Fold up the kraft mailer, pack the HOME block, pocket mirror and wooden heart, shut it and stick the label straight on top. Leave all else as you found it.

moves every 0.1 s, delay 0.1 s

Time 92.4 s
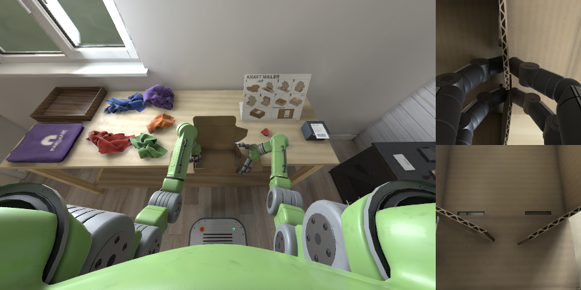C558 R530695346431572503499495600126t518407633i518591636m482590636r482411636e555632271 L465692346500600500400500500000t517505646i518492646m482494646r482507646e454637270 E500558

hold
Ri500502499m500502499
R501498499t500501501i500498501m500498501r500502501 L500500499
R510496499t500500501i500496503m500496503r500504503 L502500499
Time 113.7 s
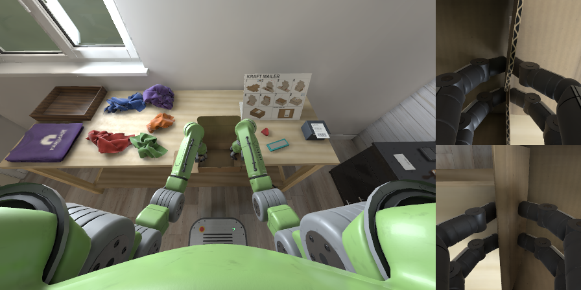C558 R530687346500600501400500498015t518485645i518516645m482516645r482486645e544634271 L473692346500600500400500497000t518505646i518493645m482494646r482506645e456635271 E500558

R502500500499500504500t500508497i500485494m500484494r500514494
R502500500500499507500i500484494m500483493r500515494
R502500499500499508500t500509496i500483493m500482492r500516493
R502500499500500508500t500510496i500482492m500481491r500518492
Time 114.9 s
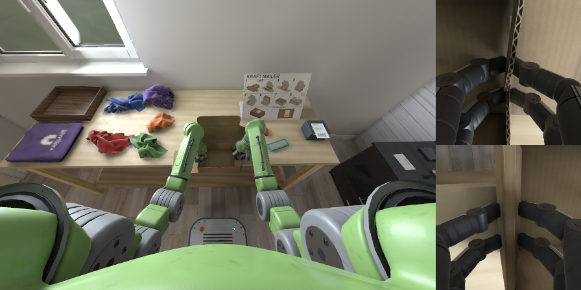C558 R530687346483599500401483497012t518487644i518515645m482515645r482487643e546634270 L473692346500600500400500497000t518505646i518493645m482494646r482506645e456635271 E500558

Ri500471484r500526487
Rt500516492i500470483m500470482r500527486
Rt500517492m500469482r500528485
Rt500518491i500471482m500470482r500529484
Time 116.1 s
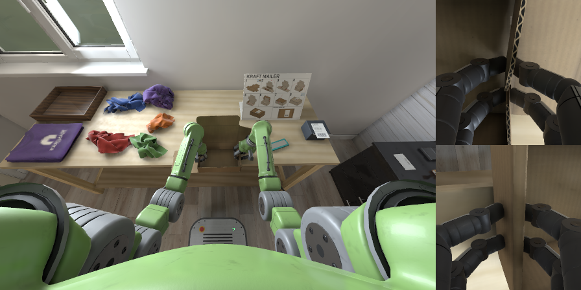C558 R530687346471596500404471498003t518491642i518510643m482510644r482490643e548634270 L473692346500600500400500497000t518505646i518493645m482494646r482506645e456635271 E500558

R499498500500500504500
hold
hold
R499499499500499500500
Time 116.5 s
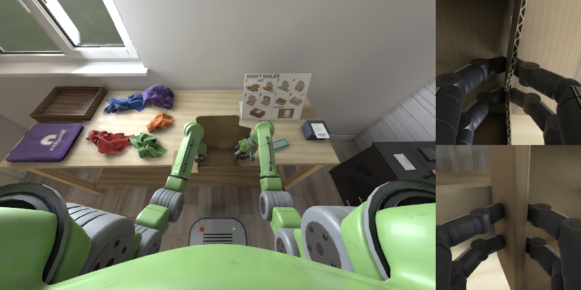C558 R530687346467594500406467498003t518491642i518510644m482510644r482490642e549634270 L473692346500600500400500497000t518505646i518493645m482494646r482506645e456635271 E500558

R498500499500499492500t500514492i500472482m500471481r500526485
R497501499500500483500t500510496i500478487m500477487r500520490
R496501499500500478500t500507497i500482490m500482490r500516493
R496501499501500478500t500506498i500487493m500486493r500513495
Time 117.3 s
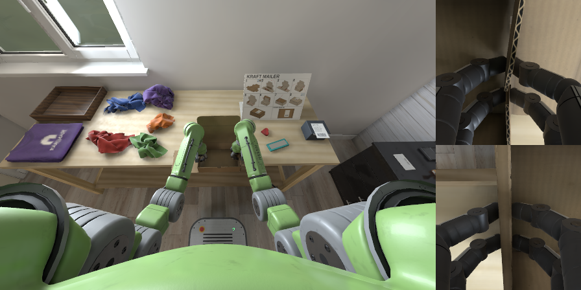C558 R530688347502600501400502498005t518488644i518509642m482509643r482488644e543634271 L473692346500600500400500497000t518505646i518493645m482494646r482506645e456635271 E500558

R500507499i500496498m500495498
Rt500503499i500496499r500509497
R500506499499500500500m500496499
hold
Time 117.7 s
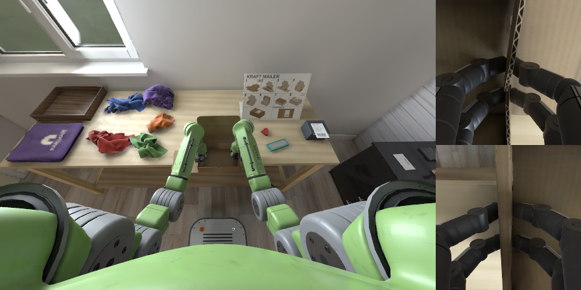C558 R530688347504600501400504497006t518488644i518510642m482509643r482488643e543634272 L473692347500600500400500497000t518505646i518493645m482494646r482506645e456635272 E500558

Ri500496499r500508497
hold
Rt500502499i500497499m500497499r500506498
Rt500501500i500499500m500499500r500502500
Rt500499500i500501500m500501500r500500501
Rt500499500r500499500
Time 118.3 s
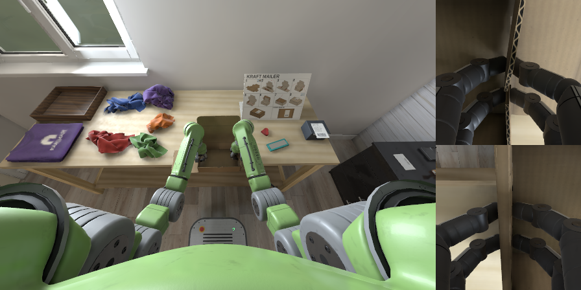C558 R530689347504600501400504497006t518488644i518510643m482510643r482488643e543634272 L473692347500600500400500497000t518505646i518493645m482494646r482506645e456635272 E500558

Rt500499500i500502500m500502500
Ri500501500m500501500
R500498499
R501489499500500501500
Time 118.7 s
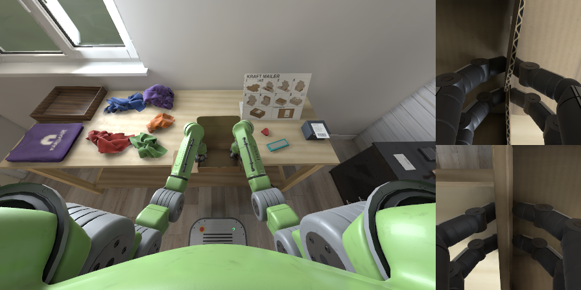C558 R530690346504600500400504497010t518486644i518512643m482511643r482486644e543634271 L473692346500600500400500497000t518505646i518493645m482494646r482506645e456635271 E500558

R502479499500500502500
R502474499500500502500
R502474499500500502500
R508476500
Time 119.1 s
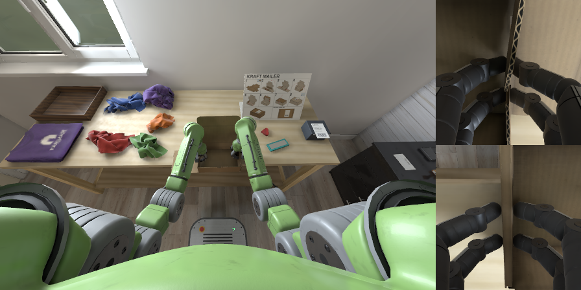C558 R531682346502600501400502497010t518486644i518512643m482512643r482486644e543632271 L473692346500600500400500497000t518505646i518493645m482494646r482506645e456635271 E500558

R512481500t500499500i500501500m500501500r500499500 Lt502470479i499541469m499543467r499457463
R509493500t500497501i500504502m500504502r500497502 Li499541469m499543467r499457463
R503503500t500496502i500506503m500506503r500495503 Li499541469m499543467r499457463
R501508500t500496502i500506503m500506503 Li499541469m499543467r499457464
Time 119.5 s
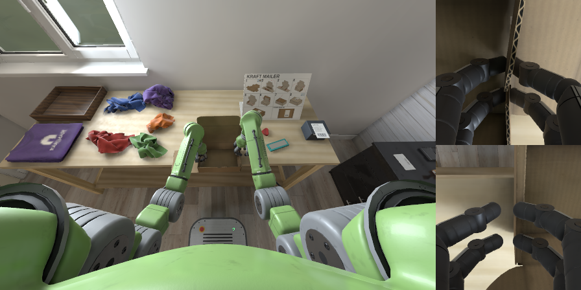C558 R534675346500600501400501497012t518485644i518513643m482513644r482486644e544630272 L473692346500600500400500497000t518505646i518493645m482494646r482506645e456635271 E500558

R500508500t500497501r500497501 Li499541469m499543467r499457463
R500508499t500498501m500503501 Li499541469m499543467r499457463
R500509498i500502501r500498500 Li499541469m499543467r499457463
R500509498i500503501m500504501r500499500 Li499541469m499543467r499457463
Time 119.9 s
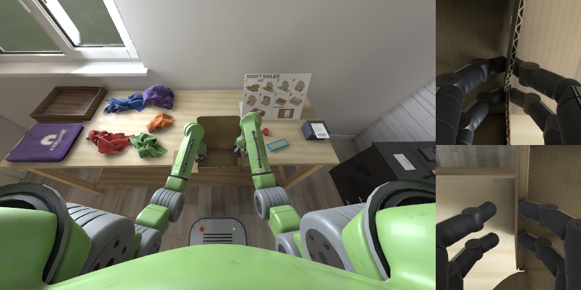C558 R534677347500600501400500497020t518481646i518517645m482517645r482481646e545631272 L473692346500600500400500497000t518505646i518493645m482494646r482506645e456635271 E500558

R501509499i500504502m500505502 Lt502470480i499541469m499543467r499457463
Ri500505503m500506502 Li499541469m499543467r499457463
Ri500506504m500507503 Li499541469m499543467r499457463
Ri500507504m500508503 Li499541469m499543467r499457463
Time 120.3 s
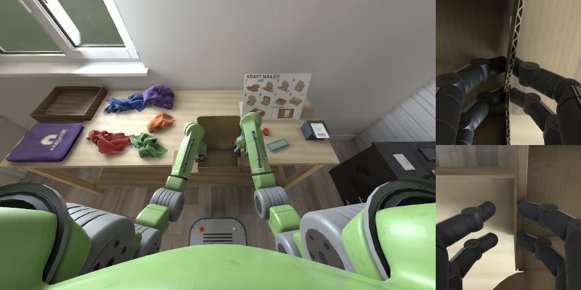C558 R534678348500600501400500497020t518480647i518517644m482516645r482480646e545631273 L473692347500600500400500497000t518505646i518493645m482494646r482506645e456635272 E500558

Ri500507504m500508504 Li499541469m499543467r499457463
Ri500508504m500509504 Li499541469m499543467r499457463
Ri500508504 Li499541469m499543467r499457463
Ri500508504m500509503 Li499541469m499543467r499457463
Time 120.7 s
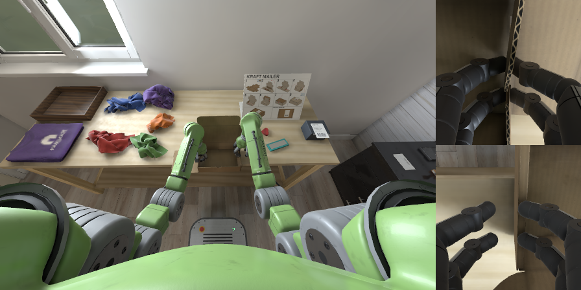C558 R534678348500600501400500497022t518480647i518518645m482517646r482480646e545631273 L473692347500600500400500497000t518505646i518493645m482494646r482506645e456635272 E500558

Rm500509503 Li499541469m499543467r499457463
R500509498i500508504m500510503 Li499541469m499543467r499457463
Li499541469m499543467r499457463
R500508498i500508504 Li499541469m499543467r499457463
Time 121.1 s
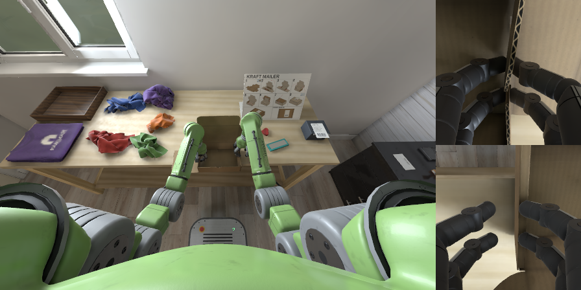C558 R534678348500600501400500497022t518480647i518519646m482518646r482480646e545631273 L473692347500600500400500497000t518505646i518493645m482494646r482506645e456635272 E500558

R499504498i500509504m500510503 Li499541469m499543467r499457463
R498500498 Li499541469m499543467r499457463
R498496498m500502501 Li499541469m499543467r499457464
R498494498i500509503m500495498 Li499541469m499543467r499457464
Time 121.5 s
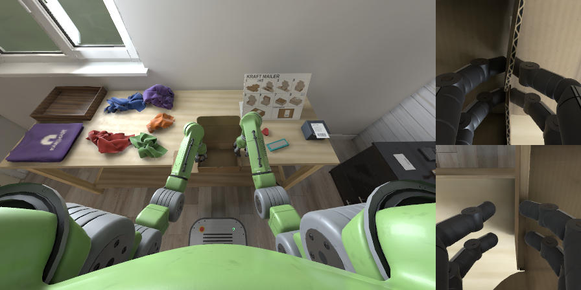C558 R534677347500600500400500497023t518480647i518519647m482527649r482480646e544630272 L473692346500600500400500497000t518505646i518493645m482494646r482506645e456635271 E500558

R499497499500500500500i500497498m500493498 Li499541469m499543467r499457464
R499503500i500494497 Li499541469m499543467r499457463
R500506500i500494497 Li499541469m499543467r499457463
R500507499 Li499541469m499543467r499457464
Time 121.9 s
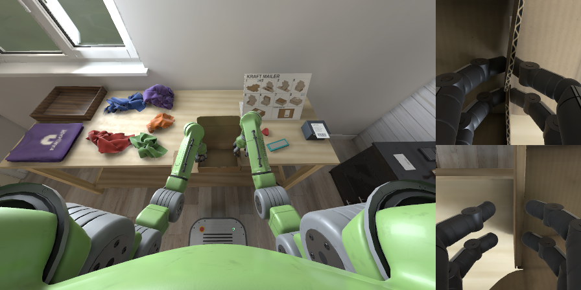C558 R534677347500600500400500497027t518480647i518523648m482521647r482480646e544630272 L473692346500600500400500497000t518505646i518493645m482494646r482506645e456635271 E500558

R500507499 Li499541469m499543467r499457464
R500506499i500499500 Li499541469m499543467r499457464
Li499541469m499543467r499457464
R501503499 Li499541469m499543467r499457464
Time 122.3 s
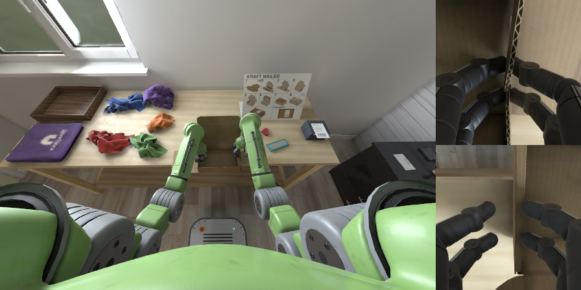C558 R534679347500600500400500497024t518480647i518521646m482521647r482480646e544631272 L473692346500600500400500497000t518505646i518493645m482494646r482506645e456635271 E500558

Rm500499500 Li499541469m499543467r499457464
Li499541469m499543467r499457464
Ri500498500m500498499 Li499541469m499543467r499457464
Li499541469m499543467r499457464
R500502498501500499500t500499500i500499500m500499499r500499500 Li499541469m499543467r499457464
R498501496504501500500m500499500 Li499541469m499543467r499457464
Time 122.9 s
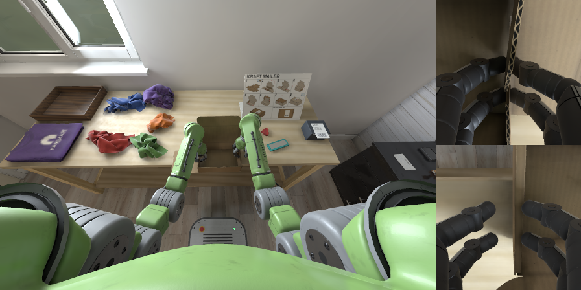C558 R533679347500600500400500497025t518480647i518521647m482521646r482480646e545631272 L473692346500600500400500497000t518505646i518493645m482494646r482506645e456635271 E500558

R495499494507501500500 Li499541469m499543467r499457464
R493497494509501500500r500499500 Li499541469m499543467r499457464
R493498494510500500500t500501500i500499500r500501500 Li499541469m499543467r499457464
R496506494512500500500t500505499i500494499m500495499r500506499 Li499541469m499543467r499457464
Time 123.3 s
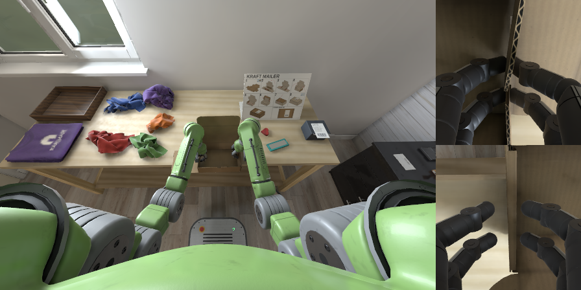C558 R531679345500599511400500498025t518479647i518520647m482520646r482479646e544633265 L473692346500600500400500497000t518505646i518493645m482494646r482506645e456635271 E500558

R498514495514500500500t500501500i500499500m500499500r500502500 Li499541469m499543467r499457464
R500518496514500501500 Li499541469m499543467r499457464
R501517496513500501500t500502500i500498500m500498500r500502500 Li499541469m499543467r499457464
R501510497508500500500t500505500i500495500m500496500r500504500 Li499541469m499543467r499457464
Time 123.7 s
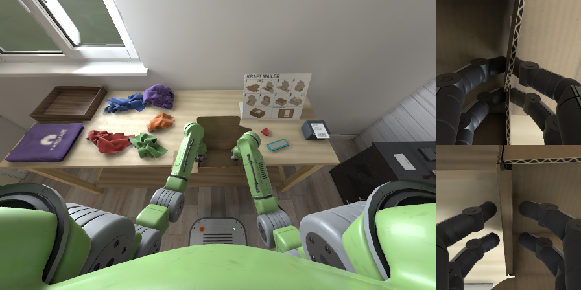C558 R531685344500596529400500498021t518481647i518518646m482518646r482482646e546638253 L473692346500600500400500497000t518505646i518493645m482494646r482506645e456635271 E500558

Li499541469m499543467r499457464
R499500500501500500500t500505500i500495500m500496500r500504500 Li499541469m499543466r499457463
Rt500505500i500495500m500496500r500504500 Li499541469m499543467r499457464
Rt500505500i500495500m500496500r500504500 Li499541469m499543467r499457464
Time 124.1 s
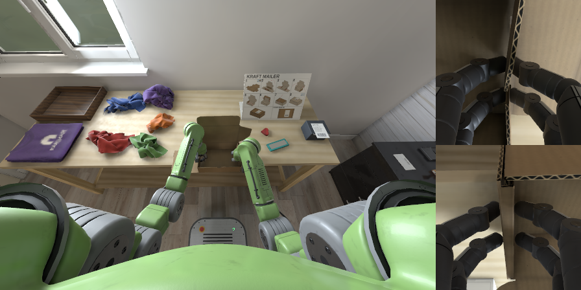C558 R531686344500594534400500498009t518487647i518513647m482514646r482487646e547640248 L473692346500600500400500497000t518505646i518493645m482494646r482506645e456635271 E500558

Rt500499500i500499500m500496500r500504500 Li499541469m499543467r499457464
Rt500501499i500498499m500500501r500501500 Li499541469m499543466r499457463
Rt500515493i500479490m500482491r500519491 Li499541469m499543466r499457463
Rt500527485i500464477m500466478r500534478 Li499541469m499543467r499457464
Rt500533478i500456466m500458467r500543467 Li499541469m499543467r499457464
